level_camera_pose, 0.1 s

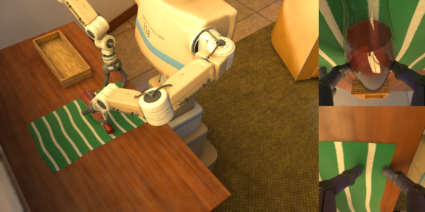R -191 1042 943, 15 97 -22, 83 0 56, 32, tips 0 -24 146, 0 24 147. L -277 1026 805, -34 80 50, -83 0 -56, 54, tips 0 35 146, 0 -36 146. Base. Camera 1059, 0 78 62, 100 0 0
R452761486515597478583500556032t500500500i500500500 L431756451466580550417500444054t500500500i500500500 B500500500

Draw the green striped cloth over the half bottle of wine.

Rt500500499i500501500 L431756451467580550417500444055t500502500i500498500
